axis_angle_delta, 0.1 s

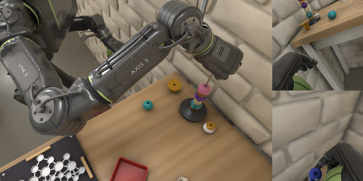R 618 -243 1175, 18 46 -87, 93 -37 -1, 12, tips 15 27 124, 15 65 125, 6 44 63, -10 42 57, -22 41 52. L 289 -7 862, 16 -28 -95, -87 41 -27, 96, tips 15 12 123, 21 -106 124, 4 -106 125, -13 -107 122, -28 -104 102. Base. Camera 434 -613 1553, -6 56 -83, 99 11 1

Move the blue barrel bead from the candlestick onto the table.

right position: -1.4 -2.0 0.1; rotation: 0.35 -0.90 0.27 0.1; gripper: 0.0; thumb: 0.1 1.0 -0.3; index: 0.2 -1.0 -0.3; middle: 0.0 0.1 0.0; ring: 0.0 0.0 -0.1; little: 0.0 0.1 -0.1
left position: 0.0 0.0 0.0; rotation: 0.31 -0.95 -0.01 0.1
base: 0.0 0.0 0.0
